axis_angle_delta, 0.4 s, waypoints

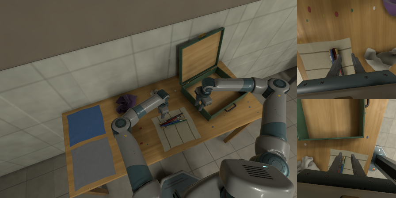R 549 -273 168, 0 0 -100, -100 0 0, 38. L 638 -23 68, -1 0 -100, 100 0 -1, 40. Base. Camera 139 231 1168, 52 -16 -84, -36 -93 -4

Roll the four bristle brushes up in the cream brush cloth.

right position: 9.5 9.7 -10.6; rotation: -0.19 -0.96 0.21 0.1
left position: 0.1 0.1 -1.4; rotation: -0.41 0.91 -0.03 0.1
base: 0.0 0.0 0.0
